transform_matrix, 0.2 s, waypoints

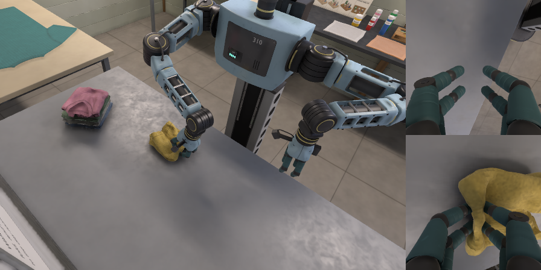R 425 -21 19, 0 -31 -95, 0 -95 31, 2, tips 18 -2 129, 19 16 130, -19 15 131, -19 -3 131. L 318 340 150, 0 0 -100, -97 -26 0, 27, tips 19 22 131, 19 -21 131, -19 -21 131, -19 21 131. Base. Camera 886 377 787, -56 -38 -74, -63 77 9
right matrix: 1.000 -0.004 -0.001 0.425 -0.004 -0.950 -0.311 -0.021 0.000 0.311 -0.950 0.019; gripper: 0.002; thumb: 0.018 -0.002 0.129; index: 0.019 0.016 0.130; middle: -0.019 0.015 0.131; ring: -0.019 -0.003 0.131
left matrix: 0.256 -0.967 0.005 0.318 -0.967 -0.256 0.001 0.340 0.000 -0.005 -1.000 0.150; gripper: 0.027; thumb: 0.019 0.022 0.131; index: 0.019 -0.021 0.131; middle: -0.019 -0.021 0.131; ring: -0.019 0.021 0.131
base: 0.000 0.000 0.000

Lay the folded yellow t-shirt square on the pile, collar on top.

right matrix: 1.000 -0.004 0.001 0.424 -0.004 -0.955 -0.296 -0.022 0.002 0.296 -0.955 0.027; gripper: 0.000; thumb: 0.018 0.032 0.098; index: 0.019 -0.034 0.081; middle: -0.019 -0.037 0.078; ring: -0.019 0.043 0.074
left index: 0.019 -0.022 0.131; middle: -0.019 -0.022 0.131; ring: -0.019 0.022 0.131
